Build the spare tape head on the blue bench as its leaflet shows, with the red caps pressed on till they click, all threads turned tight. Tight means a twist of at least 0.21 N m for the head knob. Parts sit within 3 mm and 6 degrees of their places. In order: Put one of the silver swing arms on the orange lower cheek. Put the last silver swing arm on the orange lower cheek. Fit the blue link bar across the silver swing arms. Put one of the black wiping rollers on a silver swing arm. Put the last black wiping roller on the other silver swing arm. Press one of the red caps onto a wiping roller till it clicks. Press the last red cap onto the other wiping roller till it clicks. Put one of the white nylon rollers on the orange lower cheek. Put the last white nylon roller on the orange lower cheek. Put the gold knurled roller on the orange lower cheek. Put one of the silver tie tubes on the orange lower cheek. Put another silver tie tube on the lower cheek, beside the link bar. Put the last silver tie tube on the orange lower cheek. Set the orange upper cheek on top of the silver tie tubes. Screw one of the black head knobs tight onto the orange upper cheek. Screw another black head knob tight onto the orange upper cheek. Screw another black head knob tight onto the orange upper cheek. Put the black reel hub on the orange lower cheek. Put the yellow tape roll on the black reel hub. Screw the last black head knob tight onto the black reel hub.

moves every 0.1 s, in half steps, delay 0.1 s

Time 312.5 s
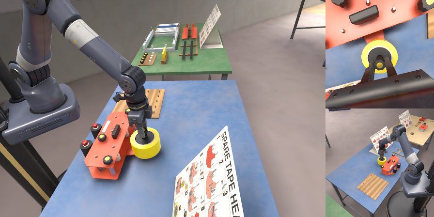C538 R467631384500600501516499599030e413511406

R502500501501500498509
hold
hold
R497500501500474500500
R497498501498430499500
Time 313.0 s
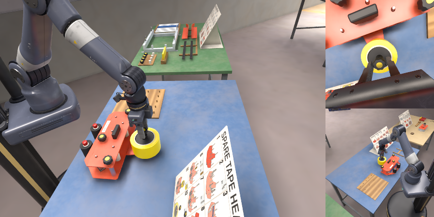C538 R467631384500600501513499599039e413511406

R499498502498400499500
R500498500500392500500
R498500499500390500500
R497500501500390500500
R497500501500388500500
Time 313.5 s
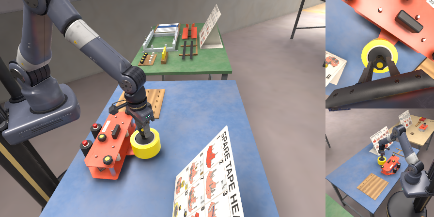C538 R467631384500600501427499569039e413511406

R500498500501392498500
R500498500501392498500
R497498501498392499500
R497500501498390499500
R499500502500390500500
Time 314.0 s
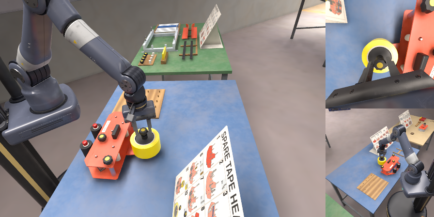C538 R467631384500600501404500471039e413511406

R500500500500392500500
R500498500500388500500
R498498499500392500500
R497500501500392500500
R497500501499388497500
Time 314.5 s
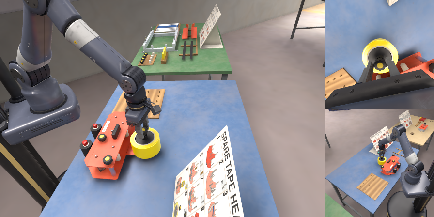C538 R467631384500600501476501403039e413511406

R499498502499390497500
R500498500500390500500
R500498500500392500500
R498500499498390499500
R497500501498390499500
